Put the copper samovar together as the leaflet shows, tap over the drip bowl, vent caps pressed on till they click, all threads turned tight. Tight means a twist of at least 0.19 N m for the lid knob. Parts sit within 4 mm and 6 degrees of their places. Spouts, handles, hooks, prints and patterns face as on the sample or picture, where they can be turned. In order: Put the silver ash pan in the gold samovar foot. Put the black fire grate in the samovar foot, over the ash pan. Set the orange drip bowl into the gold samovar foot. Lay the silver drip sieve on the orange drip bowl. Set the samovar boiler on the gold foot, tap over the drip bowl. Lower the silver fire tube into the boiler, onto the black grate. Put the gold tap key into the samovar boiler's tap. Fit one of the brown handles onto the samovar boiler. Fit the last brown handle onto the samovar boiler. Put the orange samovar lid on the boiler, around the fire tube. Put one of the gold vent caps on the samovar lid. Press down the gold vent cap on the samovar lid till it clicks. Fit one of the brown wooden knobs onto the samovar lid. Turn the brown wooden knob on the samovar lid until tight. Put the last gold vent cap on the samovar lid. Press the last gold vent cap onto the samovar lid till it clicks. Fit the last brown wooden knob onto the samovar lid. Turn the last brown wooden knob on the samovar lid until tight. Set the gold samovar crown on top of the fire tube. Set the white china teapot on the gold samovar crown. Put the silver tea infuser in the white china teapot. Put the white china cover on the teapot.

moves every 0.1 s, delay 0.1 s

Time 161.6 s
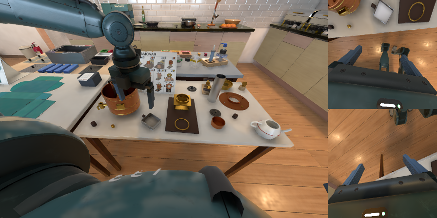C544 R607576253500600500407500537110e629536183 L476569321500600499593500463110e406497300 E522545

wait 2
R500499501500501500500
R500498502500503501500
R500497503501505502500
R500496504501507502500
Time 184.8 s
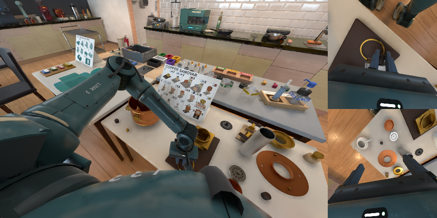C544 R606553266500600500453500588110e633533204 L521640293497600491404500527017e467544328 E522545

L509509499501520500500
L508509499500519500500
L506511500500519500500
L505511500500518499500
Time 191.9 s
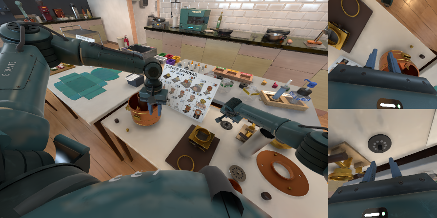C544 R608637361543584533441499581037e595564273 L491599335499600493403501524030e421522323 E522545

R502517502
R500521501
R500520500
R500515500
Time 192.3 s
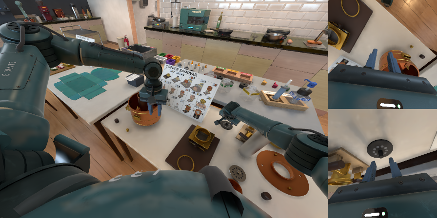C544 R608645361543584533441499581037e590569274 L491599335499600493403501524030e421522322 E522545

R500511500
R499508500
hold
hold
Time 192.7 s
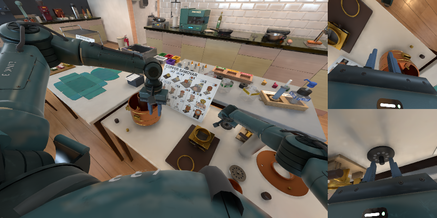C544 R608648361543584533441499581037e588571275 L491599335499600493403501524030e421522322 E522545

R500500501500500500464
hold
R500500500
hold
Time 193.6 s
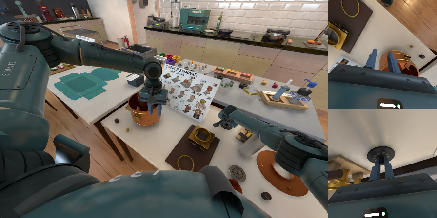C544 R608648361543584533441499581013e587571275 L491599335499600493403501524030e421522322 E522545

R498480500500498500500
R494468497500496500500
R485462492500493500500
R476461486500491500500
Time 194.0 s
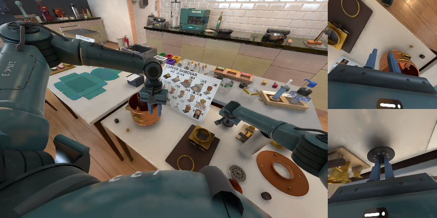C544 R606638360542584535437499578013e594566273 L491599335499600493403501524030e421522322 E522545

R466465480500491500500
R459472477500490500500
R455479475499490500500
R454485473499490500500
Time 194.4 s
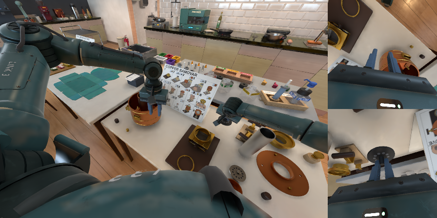C544 R591625352537583541427499568013e606557267 L491599335499600493403501524030e421522323 E522545

R452489473500490500500
R451494472500490500500
R451498473500490500500
R454503474499491500500
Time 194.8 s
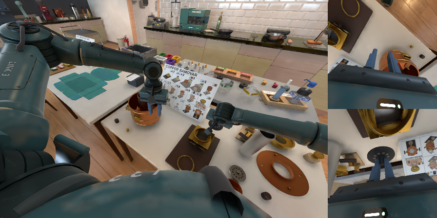C544 R571620340531583546418499557013e609555266 L491599335499600493403501524030e421522322 E522545

R459508476499492500500
R470513483500493500500
R483514491500495500500
R492508496
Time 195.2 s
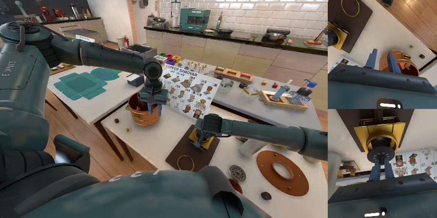C544 R556625332525583549412500547013e605558268 L491599335499600493403501524030e421522322 E522545

hold
R500500500
hold
hold
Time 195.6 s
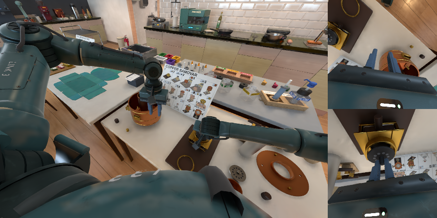C544 R555626331525584549411500546013e604559269 L491599335499600493403501524030e421522323 E522545

R500500501
R500502502
R500504501
R500506500
R500508500
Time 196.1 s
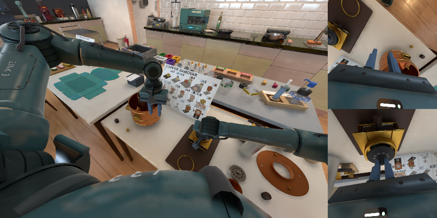C544 R555627332525584549411500546013e604560269 L491599335499600493403501524030e421522322 E522545

R500511500
R499510500
R499508500
R500505500
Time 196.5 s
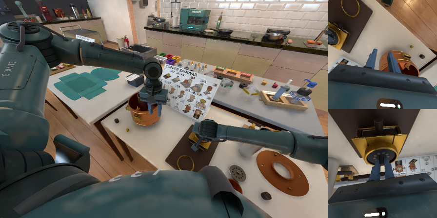C544 R555631332525584549411500546013e603562269 L491599335499600493403501524030e421522322 E522545

R500503500
hold
hold
R500502500500500500511
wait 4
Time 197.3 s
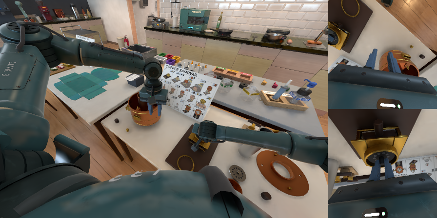C544 R555632332525584549411500546013e603562269 L491599335499600493403501524030e421522323 E522545

hold
hold
hold
R500497500
R500493500
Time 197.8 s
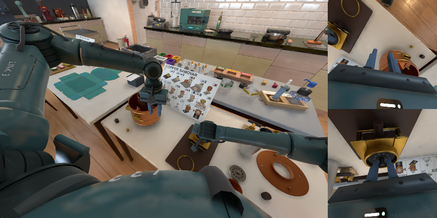C544 R555633332525584549411500546024e603562269 L491599335499600493403501524030e421522323 E522545

R501488501
R500483501
R503481492498502501500
R508481475494506504500
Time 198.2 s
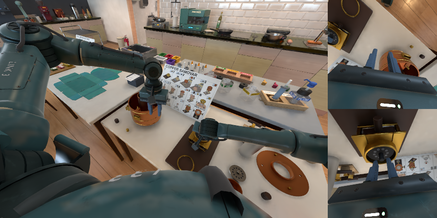C544 R555627332525584549411500546024e605559268 L491599335499600493403501524030e421522322 E522545

R514486461491509506540
R516494453489510507540
R518502450489510507540
R517506449489510507540
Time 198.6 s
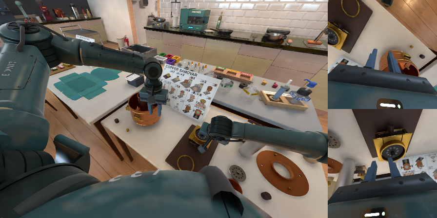C544 R561622315523591534418499557042e615556259 L491599335499600493403501524030e421522323 E522545

R517508448489511508540
R516509449490511508540
R516511450490511509533
R516513450490510509500
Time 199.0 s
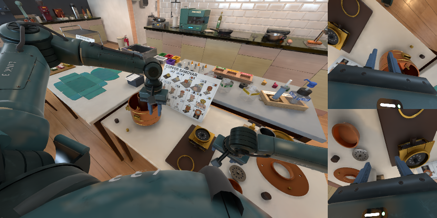C544 R567625297517597520426499568073e622557248 L491599335499600493403501524030e421522323 E522545

R515515454491510509500
R512518459492509509500
R509518468494508507500
R506516479496506505500
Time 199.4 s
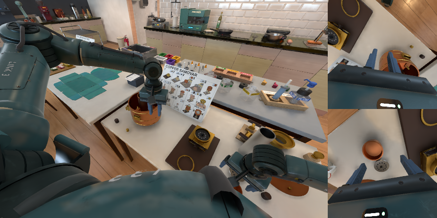C544 R574632277505600505437499578097e629558230 L491599335499600493403501524030e421522323 E522545

R503512490497503503500
hold
hold
R500500500
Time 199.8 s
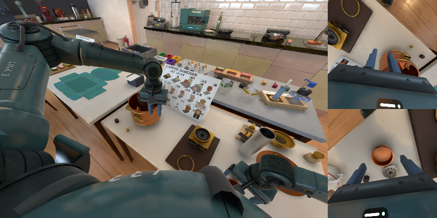C544 R575637271500600500441500581097e630559225 L491599335499600493403501524030e421522322 E522545

hold
R500502500
R500505501
R500509501
R500513500500500501500
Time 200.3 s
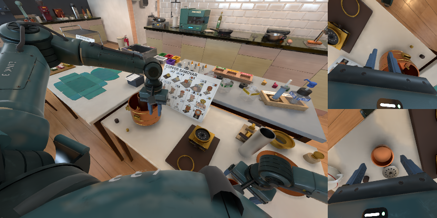C544 R575638271500600501441500581097e630559225 L491599335499600493403501524030e421522323 E522545

R500518499
R500521500
R499520500
R500515500
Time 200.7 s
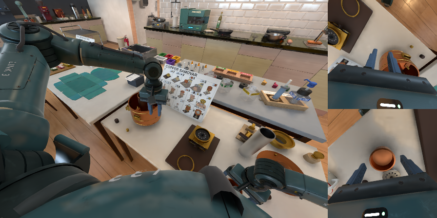C544 R575645271500600500441499581097e629562226 L491599335499600493403501524030e421522323 E522545

R500510500
R500506500
R500504500
hold
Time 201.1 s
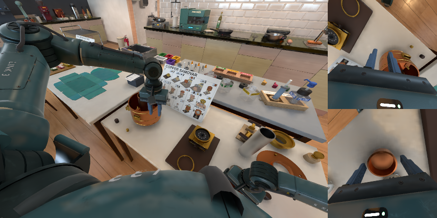C544 R575650271500600501441499581097e628565226 L491599335499600493403501524030e421522323 E522545

hold
R500500500500500500465
hold
hold
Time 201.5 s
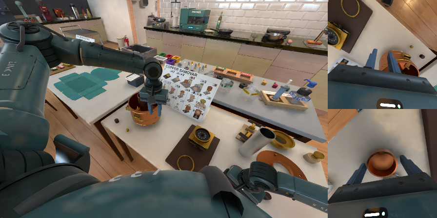C544 R575650271500600501441499581091e628565227 L491599335499600493403501524030e421522323 E522545

hold
hold
hold
hold
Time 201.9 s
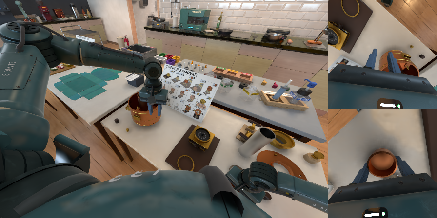C544 R575650271500600501441499581073e628565227 L491599335499600493403501524030e421522323 E522545

hold
R499491501
R496482503500501500500
R486478509500503500500
R473479515500505500500e492501527
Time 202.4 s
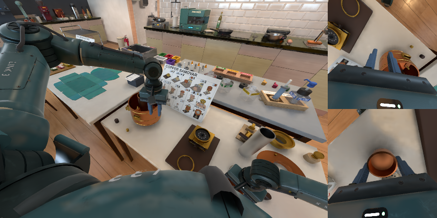C544 R574646272500600501442499582073e629564227 L491599335499600493403501524030e421522323 E522545

R463483521500505500500e486505539
R458487525500506500500
R456491526500506500500
R454493526501506500500
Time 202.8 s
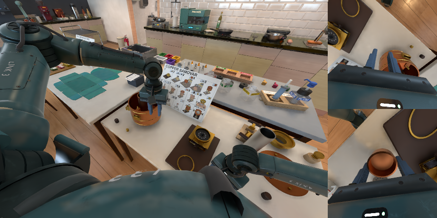C544 R556638283500600500450500587073e620567246 L491599335499600493403501524030e421522322 E522545

R454497526501506500500
R455500525500506501500
R458504524500506501500
R463508521500506500500
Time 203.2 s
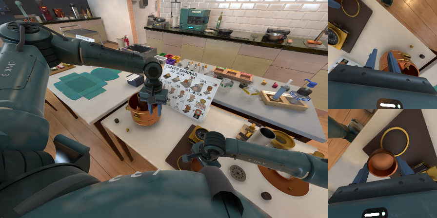C544 R539638292499600500457499590073e609571259 L491599335499600493403501524030e421522322 E522545

R474511515501504500500
R485512509501502500500
R494508503
R499503501
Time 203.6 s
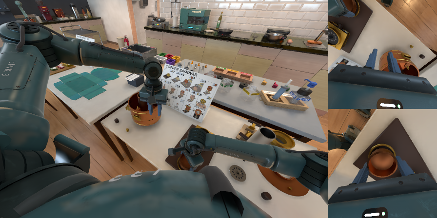C544 R529643298500600501462499593073e597576266 L491599335499600493403501524030e421522322 E522545

hold
hold
R500501499
R500502499500500501500
R500504500
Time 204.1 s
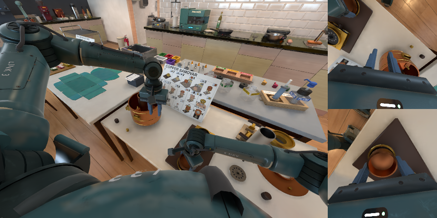C544 R529643298499600501462499593073e597576266 L491599335499600493403501524030e421522322 E522545

R501505500
R500507500
R500507500
R500505500
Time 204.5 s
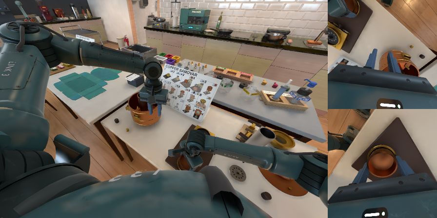C544 R529646298499600501462499593073e597577265 L491599335499600493403501524030e421522322 E522545

R500503500
R500502500
hold
hold
R500502500500500500515
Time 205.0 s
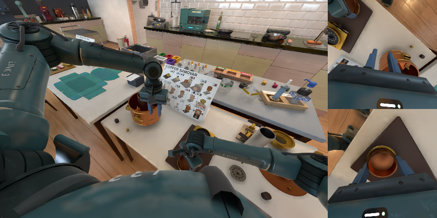C544 R529647298499600500462499593073e596578266 L491599335499600493403501524030e421522323 E522545

hold
hold
hold
R500496500
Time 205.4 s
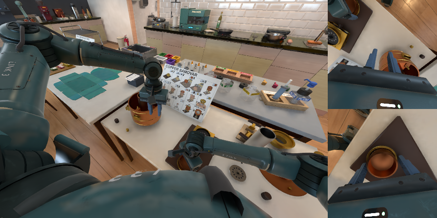C544 R529647298499600500462499593088e596578265 L491599335499600493403501524030e421522322 E522545

R500491500
R500485500
R501480500
R509476499500502500500
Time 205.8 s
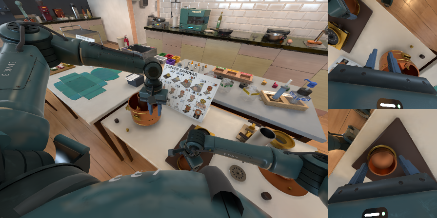C544 R529643298499600500462499593088e597575266 L491599335499600493403501524030e421522322 E522545

R523475496500504500500
R537478494500505500460
R545483493500506500460
R549488492500506500460
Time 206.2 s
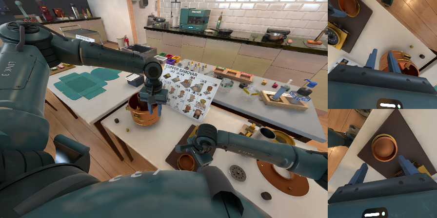C544 R538634296499600501466499594088e606571262 L491599335499600493403501524030e421522322 E522545

R549493491499506500460
R550496492500507499466
R550497492500507499500
R550499491500506500500
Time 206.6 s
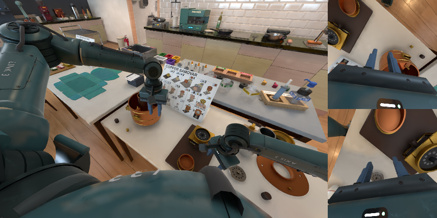C544 R561630292499600501477499597048e622564244 L491599335499600493403501524030e421522322 E522545

R550501491499506500500
R548505492499506500500
R544508493500506500500
R535511494500505499500
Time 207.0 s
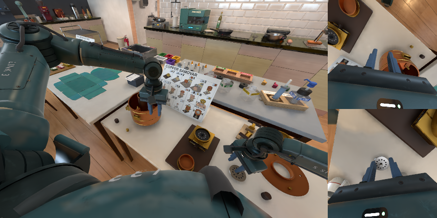C544 R580631289499600500485499599036e628560232 L491599335499600493403501524030e421522322 E522545

R522513496500503499500
R511511498
R504505500500501500500
hold
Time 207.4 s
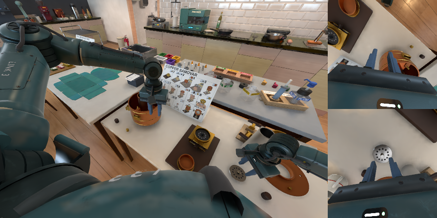C544 R591635287500600501490499599036e630560225 L491599335499600493403501524030e421522322 E522545

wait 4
R499500500
hold
hold
hold
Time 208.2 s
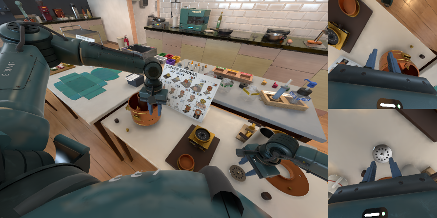C544 R591636288499600501490499600036e630560226 L491599335499600493403501524030e421522322 E522545

R499505500
R499510500
R500517499
R500522499
R500521500
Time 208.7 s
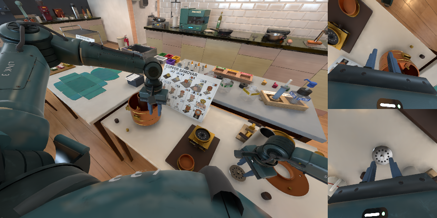C544 R591640287499600501490499600036e629562226 L491599335499600493403501524030e421522322 E522545

R500516500
R500511500
R500508500
R500504500
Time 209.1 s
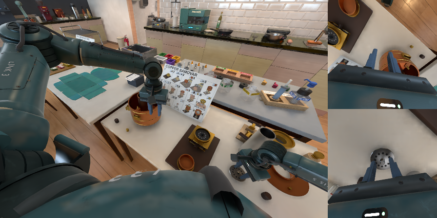C544 R590647287499600501490499600036e628565227 L491599335499600493403501524030e421522322 E522545

hold
R500500500
R500500500500500500464
hold
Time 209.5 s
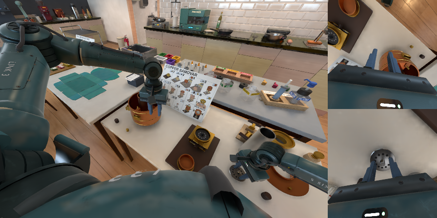C544 R591648287499600501490499600036e628565227 L491599335499600493403501524030e421522322 E522545

hold
hold
hold
hold
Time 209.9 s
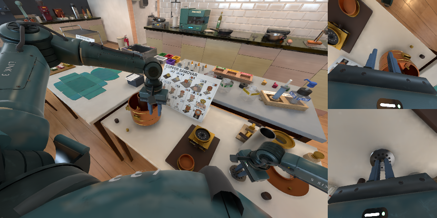C544 R590648287499600501490499600013e628565227 L491599335499600493403501524030e421522322 E522545

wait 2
R499491500e502493501
R495483501
R484478503
R472478504500499500500
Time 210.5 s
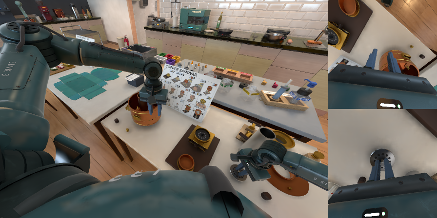C544 R590645288499600501490499600013e628563228 L491599335499600493403501524030e421522322 E522545

R460479506
R454482508500499500500
R451486509
R450489509500499500500
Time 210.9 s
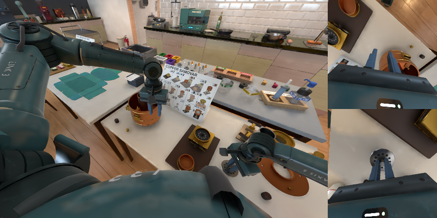C544 R572635290500600501489499599013e624565240 L491599335499600493403501524030e421522323 E522545

R450491508500499501500
R450492508500499501500
R449494508
R450497509500499500500
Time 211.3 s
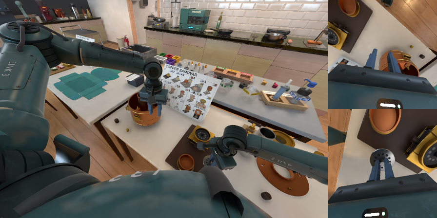C544 R553632293499600501488499599013e616569252 L491599335499600493403501524030e421522323 E522545

R452501508
R458505507500499501500
R470509505500499501500
R483511503
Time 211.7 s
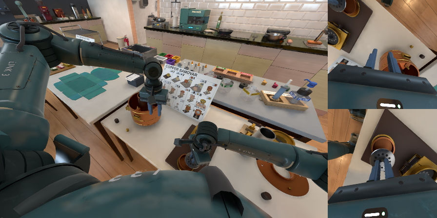C544 R532632297499600500487500599013e602573265 L491599335499600493403501524030e421522322 E522545

R493507501
R498502500
hold
hold
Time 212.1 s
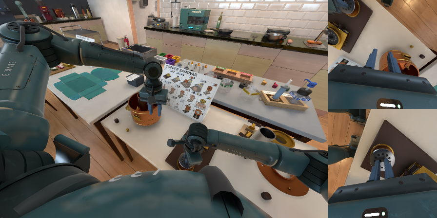C544 R528635297498600500487500599013e598575266 L491599335499600493403501524030e421522323 E522545

R501501500
R501502500
R501504500
R501506500
R501507500
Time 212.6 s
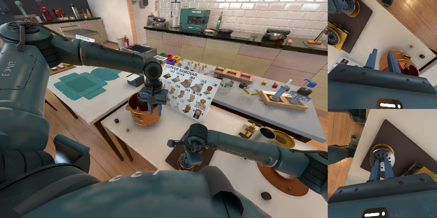C544 R528636297498600500486500599013e598575266 L491599335499600493403501524030e421522322 E522545

R500507500
R500506500
R500504500
hold
